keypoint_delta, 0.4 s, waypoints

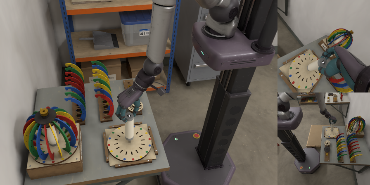R -29 803 736, -2 100 0, -86 -1 -52, 29, tips 15 24 124, 24 69 125, 6 68 125, -10 43 56, -22 42 51. Base. Camera 991, 1 67 74, 100 -1 0

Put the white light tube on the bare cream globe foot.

R501535500486500492511500508t501516496i499492498m500492497r500500500l501499501
